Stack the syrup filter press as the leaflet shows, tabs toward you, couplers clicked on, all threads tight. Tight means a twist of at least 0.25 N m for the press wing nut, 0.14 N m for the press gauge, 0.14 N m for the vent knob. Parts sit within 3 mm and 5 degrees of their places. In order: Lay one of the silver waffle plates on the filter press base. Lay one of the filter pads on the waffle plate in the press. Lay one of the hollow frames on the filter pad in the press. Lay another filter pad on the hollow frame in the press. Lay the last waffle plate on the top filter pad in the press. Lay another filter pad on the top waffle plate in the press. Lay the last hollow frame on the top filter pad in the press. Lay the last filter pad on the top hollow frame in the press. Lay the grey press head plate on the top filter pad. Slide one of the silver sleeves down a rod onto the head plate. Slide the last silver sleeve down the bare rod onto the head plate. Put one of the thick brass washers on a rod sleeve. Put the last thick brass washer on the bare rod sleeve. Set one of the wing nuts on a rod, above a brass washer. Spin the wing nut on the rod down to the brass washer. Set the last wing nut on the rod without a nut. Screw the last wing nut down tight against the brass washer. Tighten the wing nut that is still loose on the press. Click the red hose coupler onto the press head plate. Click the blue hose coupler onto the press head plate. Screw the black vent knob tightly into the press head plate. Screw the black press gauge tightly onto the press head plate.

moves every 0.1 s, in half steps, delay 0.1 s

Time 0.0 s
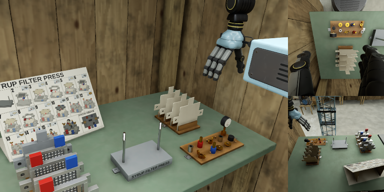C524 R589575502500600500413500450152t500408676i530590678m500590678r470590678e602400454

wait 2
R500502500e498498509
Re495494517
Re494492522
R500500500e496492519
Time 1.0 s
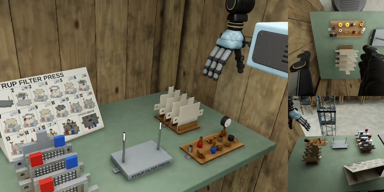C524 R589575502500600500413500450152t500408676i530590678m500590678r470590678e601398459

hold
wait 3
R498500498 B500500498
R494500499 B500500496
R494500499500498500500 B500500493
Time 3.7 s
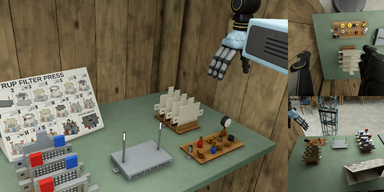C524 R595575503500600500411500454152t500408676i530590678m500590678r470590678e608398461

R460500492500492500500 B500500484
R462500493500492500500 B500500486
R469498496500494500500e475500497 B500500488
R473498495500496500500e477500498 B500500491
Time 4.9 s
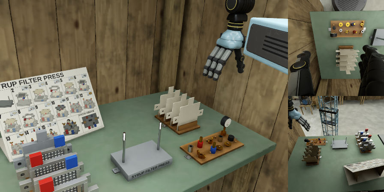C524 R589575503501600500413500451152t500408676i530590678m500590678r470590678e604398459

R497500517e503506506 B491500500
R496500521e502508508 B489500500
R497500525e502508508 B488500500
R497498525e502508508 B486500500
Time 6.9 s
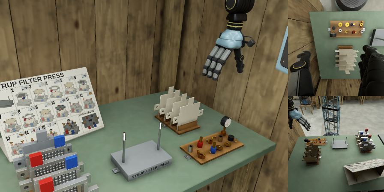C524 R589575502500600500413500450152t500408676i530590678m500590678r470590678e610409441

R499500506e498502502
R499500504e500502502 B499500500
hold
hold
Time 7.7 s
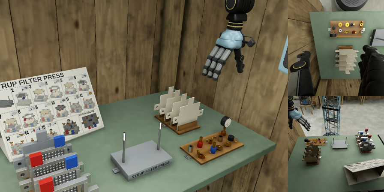C524 R589575502500600500413500450152t500408676i530591678m500590678r470591678e610409440

Ri500523487r500523487
Ri500521487r500521487
Ri500518487r500518487
hold
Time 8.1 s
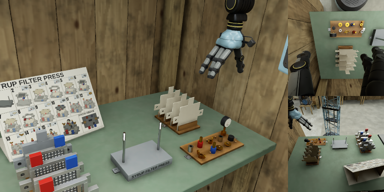C524 R589575502500600500413500450152t500407676i530615665m500590678r470615665e610409440

hold
hold
R488502490498508500500t500502501m500498501
R473502479496520501500t500506502i500498501m500491503r500498501
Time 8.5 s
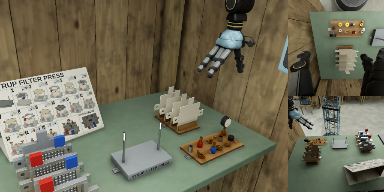C524 R589575502500600500413500450152t500407676i530624657m500590678r470624657e610409440

R452504462492534500500t500503500i500500499m500497500r500500499
R433506448489546498500t500505499i500501499m500496499r500501499
R416508437485558497500t500502499m500500498
R407508428483564495500t500504499m500497499
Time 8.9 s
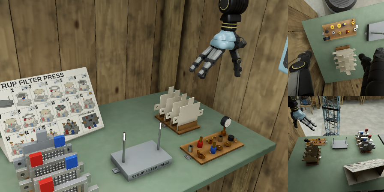C524 R580576495500600495404499472149t500412677i530620661m500584679r470624657e602409439

R404508425482566493500t500506499m500495499
R402508425482566489500t500509500m500495500
R404508425481566487500t500510500m500494500
R402510425485566485500t500508500m500492500e402516468
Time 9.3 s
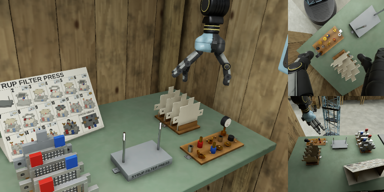C524 R559577479500598483402504521136t500419676i530623659m500579678r470625657e584410434

R402510423488564480500t500507500m500490500
R402508423490562478500t500506500m500489500
R404508425493562477500t500506500m500489500
R408508426497560476500t500506500m500490500
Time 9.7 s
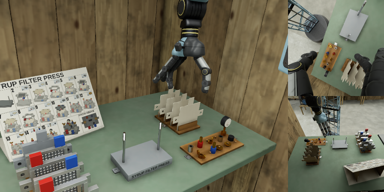C524 R536579460503596472430522567114t500429676i530623659m500566678r470625657e557414423

R410508426504558477500t500507499m500490500
R408508424508558480500t500507499m500495500
R408508426513558483500t500508500m500495500e415504410
R413506427513556485500t500508500m500495500e418504404
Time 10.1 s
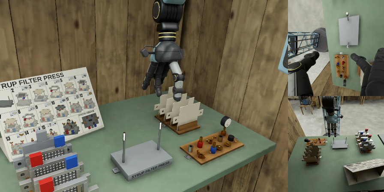C524 R519581447507596473465528589097t500436676i530623659m500557678r470625657e543416411

R415506429516556489500t500509500m500492500
R415506429519554492500t500509500m500490500
R417506430519554494500t500508500m500494500
R420506432520554498500t500508500m500495500
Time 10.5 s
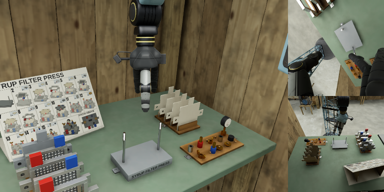C524 R500583432506598482507518598081t500445676i530623659m500549678r470625657e527416390

R420508434520552500500t500509500m500494500
R424506435519550502500t500510500m500491500
R429506438517548503500t500511500m500494500
R444504452513538504500t500505500m500495500
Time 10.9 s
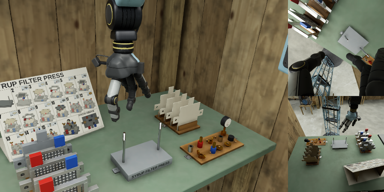C524 R483584418502600494545504589063t500455676i530623659m500541678r470625657e517418368

R461504469507524503500t500505500m500495500
R483502487502512502500t500504499i500502498m500494499r500499501
R497500496t500511497i500499501m500484496r500495504
Rt500502500i500502498m500499500r500500499
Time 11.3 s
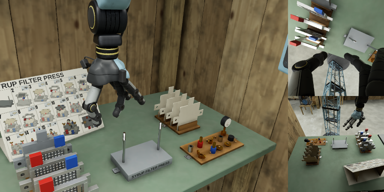C524 R474585410500600500563500578050t500462676i530623659m500535678r470625657e513421356

Rt500500501i500503497r500501499
hold
R500502500i500504496
R500504498500502500500
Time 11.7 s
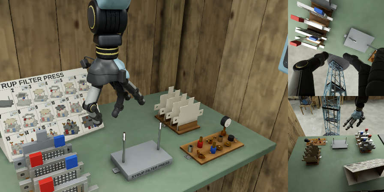C524 R474585410500600500562500578046t500464676i530622660m500533678r470625657e513420356

R497506494500502498500
R494510489500504498500e499506504
R491512483499506496500e501506514
R489514484499506496500e499506516
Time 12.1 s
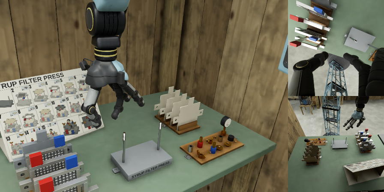C524 R473587408501600500564499576046t500464676i530622660m500533678r470624657e512422357

R488516482499508496500e498508519
R483520477499508496500e498510521
R479518476500510498500e500510522
R477516476500510498500e501510524
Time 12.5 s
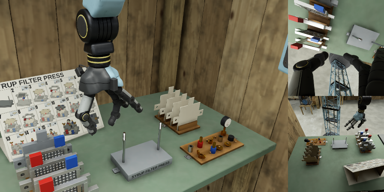C524 R470590405504600499568498573046t500464676i530622660m500533678r470624657e512423359

R475516474500510498500e501510524
R471516475500512500500e499512527
R469514477500512502500e501512526
R465510478500510502500e503510526
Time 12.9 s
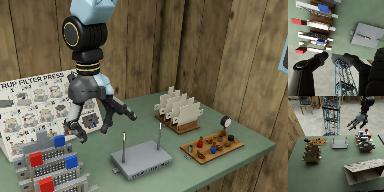C524 R465594399505600499574497567046t500464676i530622660m500533678r470624657e511426364

R468506480501510504500e503508526
R466504482501510504500e503506524
R468504484501510504500e502508522
R471504487501510504500e501508518
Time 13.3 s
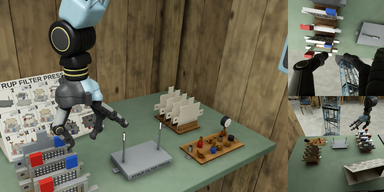C524 R456596394503600499580498561046t500464676i530622660m500533678r470624657e512429370

R475502488501508504500e503504516
R480500492501506504500e503504514
R487498494501504504500e504500509
R493498495e503498506
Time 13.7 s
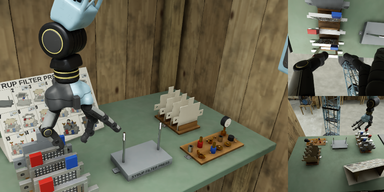C524 R451596392501600500583499556046t500464676i530622660m500533678r470624657e512430372

hold
hold
hold
R500518502t500501500m500499500
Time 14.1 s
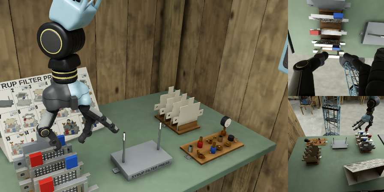C524 R450596392500600500583500556046t500464676i530622660m500533678r470624657e512430373

R500538502t500502500i500503497
R501560504t500503499i500502498m500496499r500499501
R499568504t500502500i500503497m500499500r500501500
R500560502t500502500i500503497m500498500r500501500
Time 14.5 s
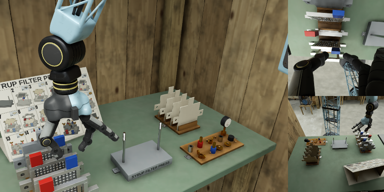C524 R450605392501600500583500556042t500466676i530621660m500531678r470624657e510436374

R502544500t500506499i500502498m500493499r500497502
R502524500t500502500i500504496m500498500r500499500
R502510500t500504499i500504497m500495499r500501500
R500502500t500512497i500501499m500483495r500497503
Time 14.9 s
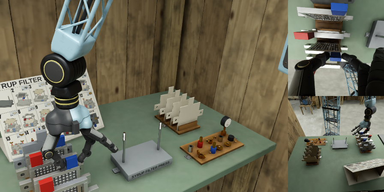C524 R450614392500600500583500556035t500469675i530620661m500528677r470623658e507444375

Rt500502501i500504496m500499501r500501499
R500500500t500500501m500501501
Rt500510497i500499501m500485495r500498501
Rt500520492i500492506m500469486r500494505
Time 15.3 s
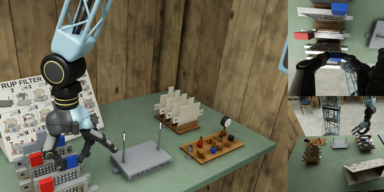C524 R450614392500600500583500556030t500472676i530624658m500525677r470623658e507444374

Rt500525489i500493506m500463481r500493506
Ri500492506m500464483r500492506
Rt500525490i500492506m500463482r500492506
Ri500492505r500492505
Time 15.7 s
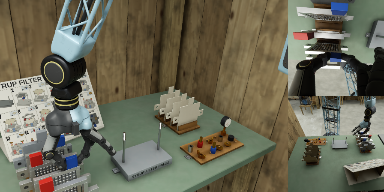C524 R450614392500600500583500556025t500474675i530615665m500522676r470615665e507445374

Ri500492505r500492505
Ri500492505r500492505
R502496500i500492505r500492505
Ri500492505r500492504
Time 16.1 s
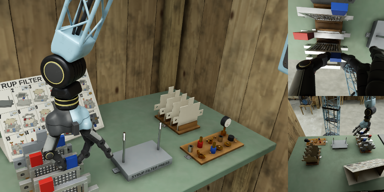C524 R450614392500600500583500556025t500474675i530605671m500522676r470605671e507445374

Ri500494503r500491504
hold
hold
R502484502i500497501r500498501
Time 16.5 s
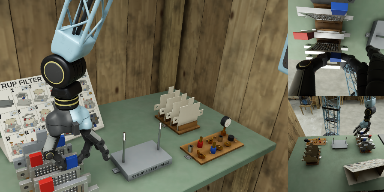C524 R450614392500600500583500556025t500474675i530598675m500522676r470596675e507444374

R502470500
R500452500
R500438500
R500412500
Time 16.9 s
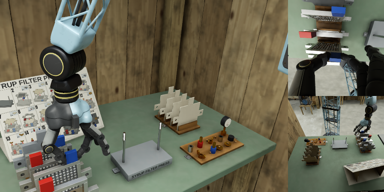C524 R450607392500600500583500556025t500473675i530595676m500522676r470594676e508440374

R504392499e534420497
R502380502e542414498
R507380507e544416498
R522392520e548422505
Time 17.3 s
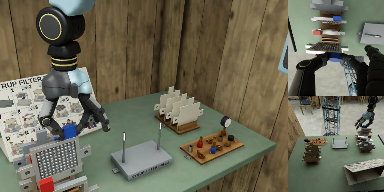C524 R451582393500600501583500556025t500473675i530595676m500522676r470594676e517419371

R539408535e552428518
R564438557e552446535
R577466573e550460547
R585488581e546474556
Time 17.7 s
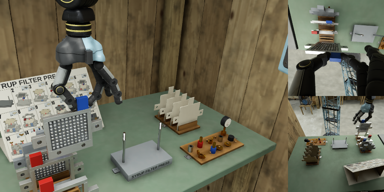C524 R461569402500600501583500556025t500473675i530595676m500522676r470594676e525408374

R585498581e544482559
R587502579e544486559
R589502579e544488559
R587500581e546488558
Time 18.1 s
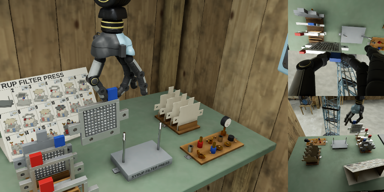C524 R479569419500600500583500556025t500473675i530595676m500522676r470594676e535404386

R587500581e548492560
R587500581e552494559
R587502579e552496557
R582500574e549498552
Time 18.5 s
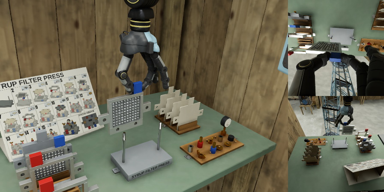C524 R497570436500600500583500556025t500473675i530595676m500522676r470594676e545402398

R569500564498502500500e544500547
R552500547e533500534
R534498530e523500522
R517498513e512500512
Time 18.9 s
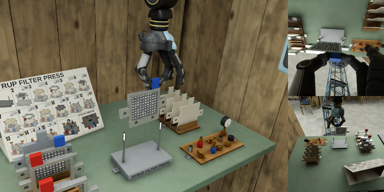C524 R511571449500600499583500555025t500473675i530595676m500522676r470594676e555402409

Re507500505
hold
hold
hold
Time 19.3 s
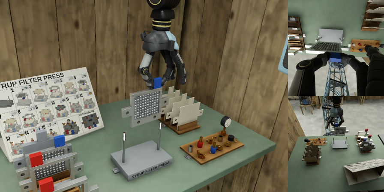C524 R512571450501600499583500555025t500473675i530595676m500522676r470594676e555402409

hold
R497512507
R492530514499500504500
R488552521497500507500
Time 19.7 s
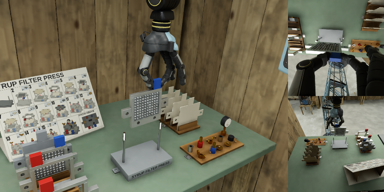C524 R511573451500600499583500555025t500473675i530595676m500522676r470594676e554403410

R485566525497498507500
R494568513497498505500
R504558497499500504500
R514536477
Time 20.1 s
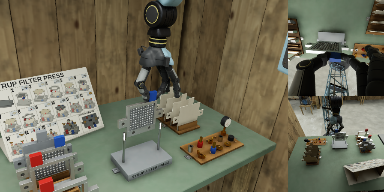C524 R509587454498600497583504556025t500473675i530595676m500522676r470594676e552414418

R523516463500498502500
R530508455
R532512453500498500500
R530520457500496500500
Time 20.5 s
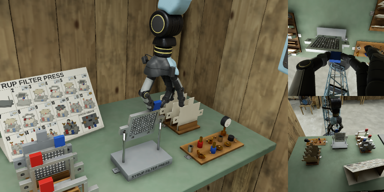C524 R514592447497600498582504557025t500473675i530595676m500521676r470594676e551416419

R527526460t500527489m500465483
R526530464500498498500
R523530471
R518528476500498498500
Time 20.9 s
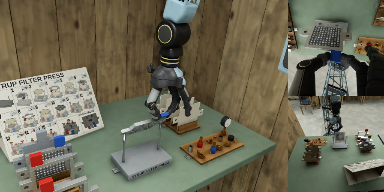C524 R519598439498600499581503558024t500474675i530595676m500522676r470594676e548417418

R515526481
R511522484500500498500
R510516488
R508514488500500498500
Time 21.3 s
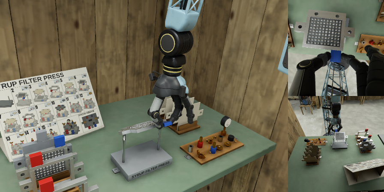C524 R521603435498600499581502559024t500474675i530595676m500522676r470594676e545421417

R508516490502498498500
R506516491
R507516493499500496500
R505518495499500496500
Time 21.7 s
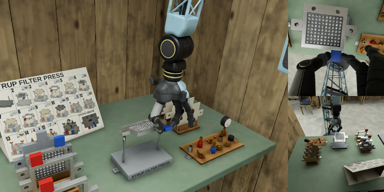C524 R522607434499600501581500559025t500474675i530595676m500522676r470594676e542423416

R504520497
hold
R502504500
hold
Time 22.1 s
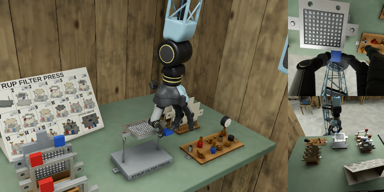C524 R522610433500600501581499559025t500474675i530595676m500522676r470594676e539427416

hold
R502516500
R502534500
R500548500
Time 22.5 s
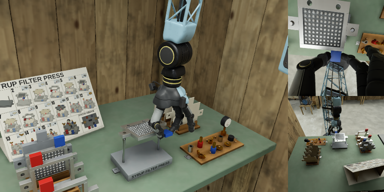C524 R522613433500600501581499559025t500474675i530595676m500522677r470594676e538430417

R500554500
R500556500
R500556502
R500556500500500500500
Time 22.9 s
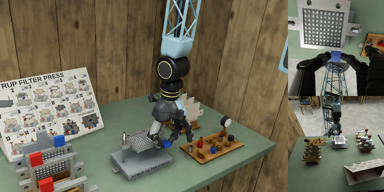C524 R522624433501600500581499559025t500474675i530595676m500522676r470594676e535438419

R500556500
R500554500
R502550500
R500538500
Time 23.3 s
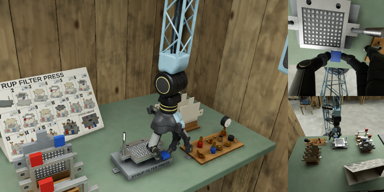C524 R522636433501600501581498559025t500474675i530595676m500522677r470594676e532450420

R500528500500500500500
R500522500
R500518500
R500510500
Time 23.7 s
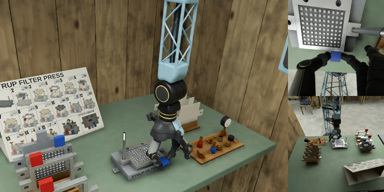C524 R523642433501600501581498559025t500474675i530595676m500522677r470594676e531457422

hold
hold
R500504500500500498500t500520492m500472488
Rt500507498m500490497
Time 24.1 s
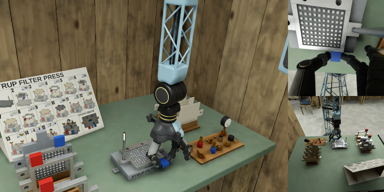C524 R523643433501600501581498559025t500474675i530595676m500522677r470594676e530458422

Rt500499500m500500501
R500504500500500500500
Rt500499500m500500499
R502498500t500499500m500500499
